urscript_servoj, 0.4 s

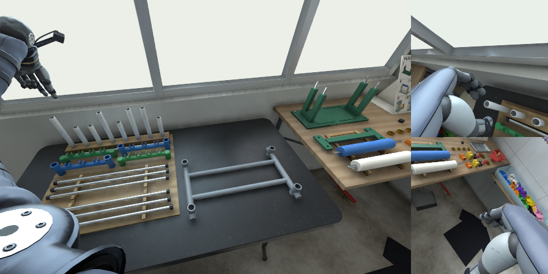R joints 98 97 -67 130 -103 96 -123, 381 -440 343, 0 0 -100, 88 -48 0, 96, tips 15 -12 123, 21 106 124, 4 106 125, -13 107 122, -28 104 102. L joints 59 84 -31 63 46 -94 50, 387 785 311, -2 -6 -100, -12 -99 6, 38, tips 15 -21 124, 23 -73 125, 7 -73 125, -10 -40 66, -21 -39 60. Torso joints 641. Base. Head 26 43. Camera 125 36 618, 66 32 -68, 43 -90 0
servoj([1.7179, 1.6963, -1.1762, 2.2624, -1.7984, 1.6686, -2.1554]) # right
rq_move(0) # right
set_thumb([0.015, -0.012, 0.123]) # right
set_index([0.021, 0.106, 0.124]) # right
set_middle([0.004, 0.106, 0.125]) # right
set_ring([-0.013, 0.107, 0.122]) # right
set_little([-0.028, 0.104, 0.102]) # right
servoj([1.0297, 1.4724, -0.5435, 1.1064, 0.7957, -1.6397, 0.8774]) # left
rq_move(155) # left
set_thumb([0.015, -0.021, 0.124]) # left
set_index([0.023, -0.073, 0.125]) # left
set_middle([0.007, -0.073, 0.125]) # left
set_ring([-0.010, -0.040, 0.066]) # left
set_little([-0.021, -0.039, 0.060]) # left
set_torso([0.641])
set_base([0.000, 0.000, 0.0000])
set_head([0.4489, 0.7505])

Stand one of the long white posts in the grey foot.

servoj([1.7172, 1.6958, -1.1769, 2.2615, -1.7995, 1.6681, -2.1558]) # right
servoj([0.9380, 1.4593, -0.5756, 0.9368, 0.7733, -1.5451, 1.0111]) # left
rq_move(154) # left
set_thumb([0.015, -0.020, 0.125]) # left
set_ring([-0.010, -0.041, 0.066]) # left
set_base([0.000, 0.000, -0.0004])
